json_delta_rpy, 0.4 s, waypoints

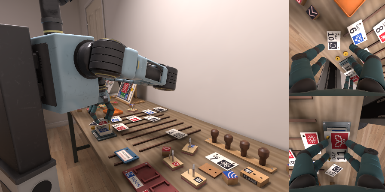R 231 5 81, 0 0 -100, -91 40 0, 38, tips 19 -27 131, 19 27 131, -19 27 131, -19 -27 131. L 334 152 125, 0 0 -100, 46 -89 0, 56, tips 19 36 131, 19 -36 131, -19 -36 131, -19 36 131. Base. Camera -281 -607 357, 80 56 -22, 57 -82 -4

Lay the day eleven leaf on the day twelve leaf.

{"right": {"position": {"x": 0.1, "y": -0.9, "z": -26.6}, "rotation": {"roll": 0.1, "pitch": -0.1, "yaw": 0.3}, "grip": 0.20, "thumb": {"thumb_x": 0.0, "thumb_y": 5.4, "thumb_z": -1.2}, "index": {"index_x": 0.0, "index_y": -8.8, "index_z": -2.3}, "middle": {"middle_x": 0.0, "middle_y": -8.8, "middle_z": -2.2}, "ring": {"ring_x": 0.0, "ring_y": 9.3, "ring_z": -2.3}}, "left": {"position": {"x": 0.1, "y": 0.0, "z": -0.3}, "rotation": {"roll": 0.1, "pitch": 0.0, "yaw": 0.0}, "grip": 0.51, "index": {"index_x": 0.0, "index_y": -1.1, "index_z": 0.0}, "middle": {"middle_x": 0.0, "middle_y": -1.1, "middle_z": 0.0}, "ring": {"ring_x": 0.0, "ring_y": 1.2, "ring_z": 0.0}}, "base": {"forward": -0.1, "left": 0.1, "turn_left": 0.0}}
